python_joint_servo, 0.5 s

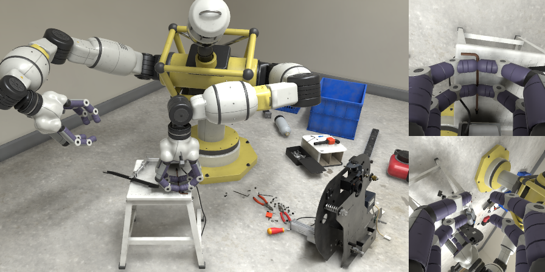R joints 146 33 -129 59 -20 115 29, 784 -370 567, -62 39 -68, -75 -6 66, 39, tips 29 -23 235, 29 41 234, -29 43 234, -29 -36 235. L joints 132 14 -101 86 -74 83 -2, 816 2 370, 0 -3 -100, 31 -95 3, 0, tips 30 11 209, 29 -10 209, -29 -10 209, -29 12 210. Torso joints 13. Camera 1892 290 1221, -86 -15 -49, -18 98 2
right.servo_j([2.553, 0.568, -2.253, 1.030, -0.357, 2.009, 0.506])
right.gripper.move(0.039)
right.move_thumb(0.029, -0.023, 0.235)
right.move_index(0.029, 0.041, 0.234)
right.move_middle(-0.029, 0.043, 0.234)
right.move_ring(-0.029, -0.036, 0.235)
left.servo_j([2.308, 0.239, -1.759, 1.498, -1.298, 1.442, -0.030])
left.gripper.move(0.000)
left.move_thumb(0.030, 0.011, 0.209)
left.move_index(0.029, -0.010, 0.209)
left.move_middle(-0.029, -0.010, 0.209)
left.move_ring(-0.029, 0.012, 0.210)
torso.move(0.013)

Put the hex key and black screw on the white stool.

right.servo_j([2.556, 0.568, -2.253, 1.030, -0.356, 2.010, 0.507])
right.move_thumb(0.029, -0.024, 0.235)
right.move_index(0.029, 0.042, 0.234)
right.move_middle(-0.029, 0.044, 0.234)
right.move_ring(-0.029, -0.037, 0.235)
left.servo_j([2.317, 0.240, -1.775, 1.494, -1.278, 1.428, -0.039])
left.move_thumb(0.030, 0.015, 0.210)
left.move_index(0.029, -0.013, 0.209)
left.move_middle(-0.029, -0.013, 0.210)
left.move_ring(-0.029, 0.015, 0.210)
